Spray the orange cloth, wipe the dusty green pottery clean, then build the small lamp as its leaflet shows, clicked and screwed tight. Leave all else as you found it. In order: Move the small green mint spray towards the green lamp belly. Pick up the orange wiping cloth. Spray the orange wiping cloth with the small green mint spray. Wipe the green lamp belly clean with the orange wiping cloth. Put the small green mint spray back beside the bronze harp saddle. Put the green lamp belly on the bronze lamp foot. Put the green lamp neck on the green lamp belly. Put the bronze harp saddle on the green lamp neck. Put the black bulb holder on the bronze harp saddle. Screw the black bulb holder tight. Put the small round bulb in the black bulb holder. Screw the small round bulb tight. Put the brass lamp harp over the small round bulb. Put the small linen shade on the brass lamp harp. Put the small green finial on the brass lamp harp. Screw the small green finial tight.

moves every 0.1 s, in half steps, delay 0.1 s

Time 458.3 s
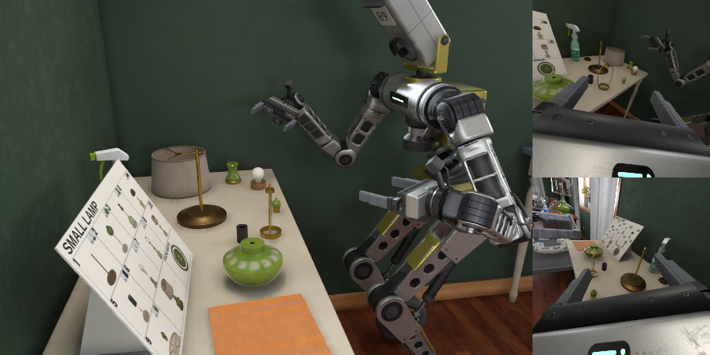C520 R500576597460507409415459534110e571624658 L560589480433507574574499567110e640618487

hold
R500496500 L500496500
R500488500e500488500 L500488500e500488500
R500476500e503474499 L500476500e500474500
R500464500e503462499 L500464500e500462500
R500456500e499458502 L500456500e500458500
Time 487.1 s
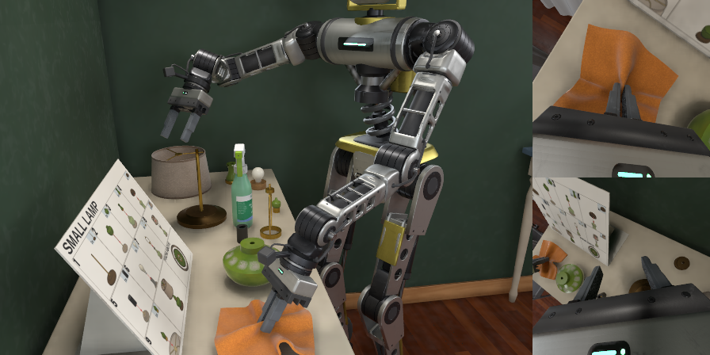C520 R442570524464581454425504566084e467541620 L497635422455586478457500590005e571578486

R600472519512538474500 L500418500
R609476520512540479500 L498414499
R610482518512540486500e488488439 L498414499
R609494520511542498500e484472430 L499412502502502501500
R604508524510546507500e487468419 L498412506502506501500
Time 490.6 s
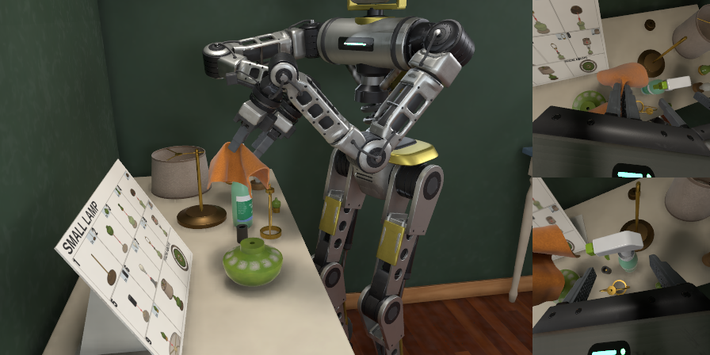C520 R490585536436577499499500600094e466527575 L480570498447582520534498594004e559575502

hold
hold
hold
hold
hold
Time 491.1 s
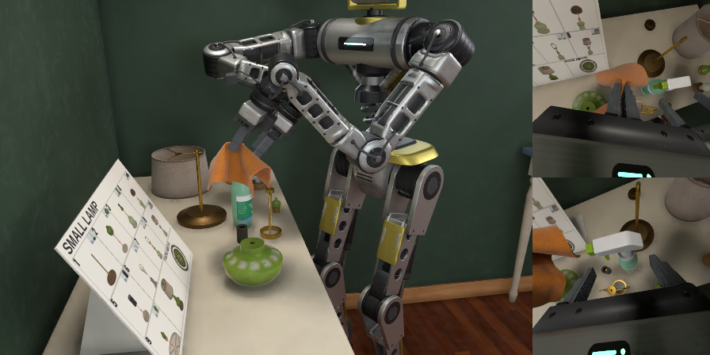C520 R490585536436577499499500600094e466527575 L480571498447582520534498594004e559575502

hold
hold
hold
hold
hold
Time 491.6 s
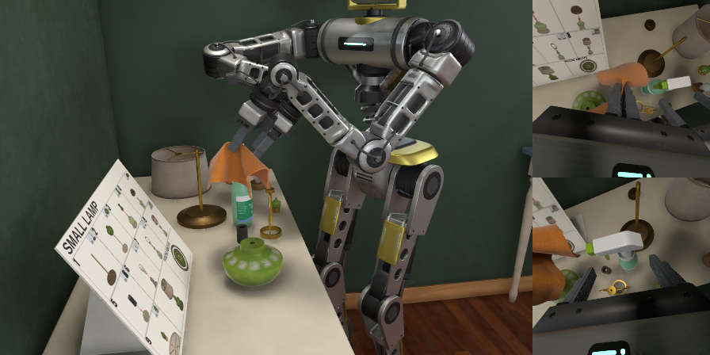C520 R490585536436577499499500600094e466527575 L480571498447582520534498594004e559575502

hold
hold
hold
hold
R486518500e499488502
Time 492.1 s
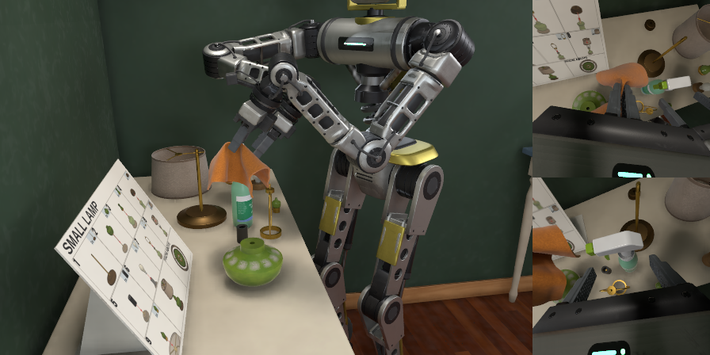C520 R490585536436577499499500600094e466527575 L480571498447582520534498594004e559575502

R471536497e496482507
R464542496500502500500e498484503
R466540497e497480501
R472536498500500500500
R478528497
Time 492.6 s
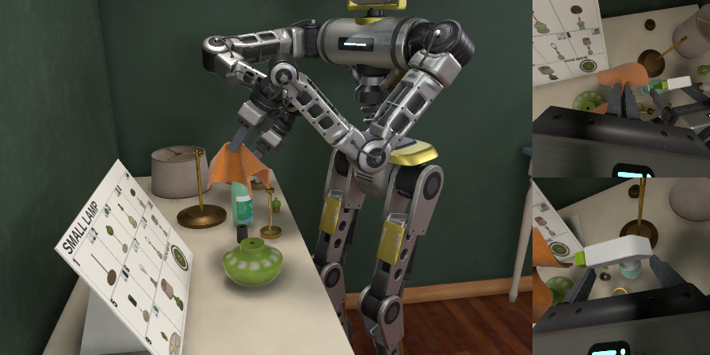C520 R482594536436576500500500600094e465523575 L480571498447582520534498594004e559575502

R488516499
R496504499
hold
R500500500500500500478
hold
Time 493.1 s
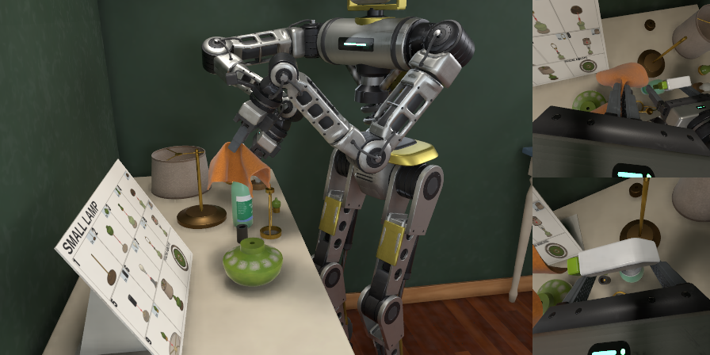C520 R480597535436577500500500600094e465524576 L480570498447582520534498594004e559575502

hold
hold
R500500500500500500490
R501500503
R501500506500500500490
